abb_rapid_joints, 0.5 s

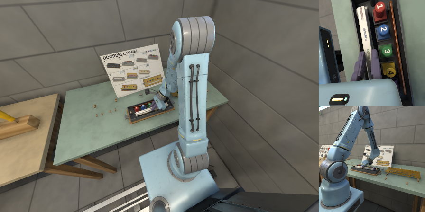R joints 10 26 -3 132 41 59 13, 419 43 62, 0 64 -77, 100 0 -1, 15. Torso joints 475. Base. Camera 9 156 615, 57 -23 -79, -38 -93 0
MoveAbsJ [9.9,25.9,-3.2,132.0,41.1,58.6,13.3], vmax, fine, tool0;
g_MoveTo 14.6;
Set_torso [474.7];
Set_base [0.0,0.0,0.0];

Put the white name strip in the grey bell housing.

MoveAbsJ [9.7,26.1,-3.2,132.2,41.6,58.0,13.2], vmax, fine, tool0;
g_MoveTo 7.2;
Set_base [0.0,-0.1,0.0];
